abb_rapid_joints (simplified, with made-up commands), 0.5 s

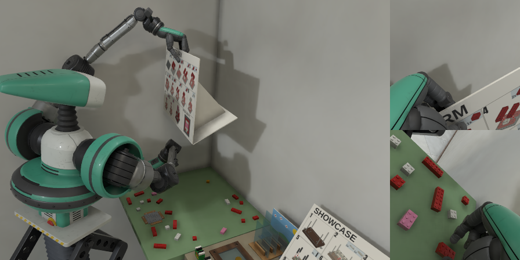R joints 58 1 -46 50 74 -95 -112, 497 39 29, 10 16 -98, -79 61 1, 10, tips 15 29 124, 16 65 126, 6 43 74, -10 40 66, -21 39 59. L joints 140 -2 -79 39 125 -75 16, 454 -162 674, -10 -39 -92, -69 69 -22, 0, tips 16 -35 124, 21 -48 125, 4 -46 123, -12 -44 120, -28 -49 109. Torso joints 267. Base. Camera -543 -844 878, 79 48 -38, 53 -85 3
T_ROB_R: MoveAbsJ [57.6,0.9,-45.5,49.5,73.5,-94.6,-111.7], v10, fine, tool0;
T_ROB_R: g_MoveTo 10.3;
T_ROB_R: Set_thumb [15.4,29.0,124.1];
T_ROB_R: Set_index [15.6,65.2,125.8];
T_ROB_R: Set_middle [6.4,43.2,73.9];
T_ROB_R: Set_ring [-9.6,40.2,66.2];
T_ROB_R: Set_little [-21.4,39.4,59.4];
T_ROB_L: MoveAbsJ [140.0,-1.5,-79.2,39.4,125.2,-75.3,16.1], v10, fine, tool0;
T_ROB_L: g_MoveTo 0.0;
T_ROB_L: Set_thumb [15.6,-35.2,123.7];
T_ROB_L: Set_index [21.1,-48.3,124.8];
T_ROB_L: Set_middle [4.4,-45.9,122.5];
T_ROB_L: Set_ring [-11.9,-44.2,120.4];
T_ROB_L: Set_little [-27.6,-49.1,109.2];
Set_torso [266.8];
Set_base [0.0,0.0,0.0];

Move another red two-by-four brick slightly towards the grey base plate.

T_ROB_R: MoveAbsJ [57.3,0.2,-45.9,47.6,73.1,-93.5,-113.2], v30, fine, tool0;
T_ROB_R: Set_thumb [15.6,29.4,124.2];
T_ROB_R: Set_index [15.0,64.3,125.7];
T_ROB_R: Set_middle [6.3,43.3,73.8];
T_ROB_R: Set_ring [-9.6,40.2,65.8];
T_ROB_R: Set_little [-20.9,39.4,58.8];
T_ROB_L: MoveAbsJ [140.1,-1.4,-79.1,39.5,125.2,-75.2,16.1], v10, fine, tool0;
T_ROB_L: Set_thumb [18.2,-62.3,111.7];
T_ROB_L: Set_index [18.1,-25.4,111.8];
T_ROB_L: Set_middle [5.5,-33.1,112.9];
T_ROB_L: Set_ring [-11.3,-42.4,120.0];
T_ROB_L: Set_little [-27.6,-49.6,109.2];
